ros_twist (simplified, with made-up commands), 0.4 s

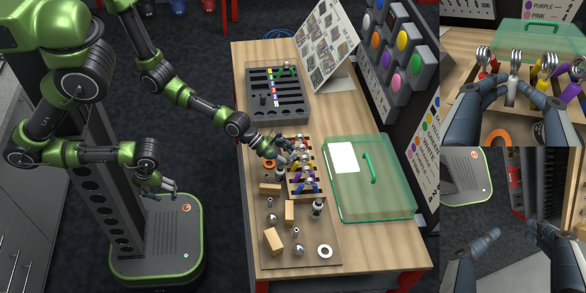R 170 -226 957, 35 -2 -94, 94 -4 35, 40, tips 0 -29 145, 12 28 146, -12 28 146. L 624 -70 941, 84 10 -53, 8 -100 -5, 12, tips 0 14 145, 12 -15 146, -12 -14 147. Base. Camera 390 -930 2077, -2 63 -78, 100 -4 -6

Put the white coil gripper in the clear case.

right_twist: {linear: {x: 0.001, y: 0.000, z: 0.000}, angular: {x: 0.00, y: 0.00, z: 0.00}}
right_gripper: {position: 0.040}
right_thumb: {thumb_x: 0.000, thumb_y: 0.000, thumb_z: 0.000}
right_index: {index_x: 0.000, index_y: 0.000, index_z: 0.000}
right_middle: {middle_x: 0.000, middle_y: 0.000, middle_z: 0.000}
left_twist: {linear: {x: -0.001, y: -0.001, z: 0.037}, angular: {x: 0.00, y: 0.00, z: 0.00}}
left_gripper: {position: 0.000}
left_thumb: {thumb_x: 0.000, thumb_y: -0.016, thumb_z: -0.007}
left_index: {index_x: 0.000, index_y: 0.010, index_z: -0.004}
left_middle: {middle_x: 0.000, middle_y: 0.012, middle_z: -0.006}
cmd_vel: {linear: {x: 0.000, y: 0.000}, angular: {z: 0.000}}
